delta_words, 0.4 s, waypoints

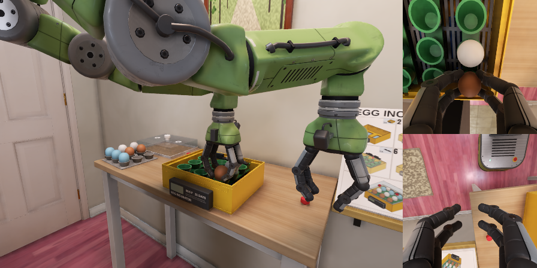R 235 195 351, 0 100 0, -73 0 69, 31, tips 18 -24 147, 18 23 147, -18 24 147, -18 -24 147. L 57 232 540, 0 100 0, 79 0 -61, 20, tips 19 18 146, 18 -19 146, -18 -19 146, -18 18 146. Base. Camera 320, 0 21 98, 100 0 0

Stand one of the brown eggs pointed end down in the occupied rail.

R right 0 open 1t500500500i500500500m500499500r500501500 L down 1 tipaway 0 close 1t500501500i500500500m500500500r500500500 B500500500
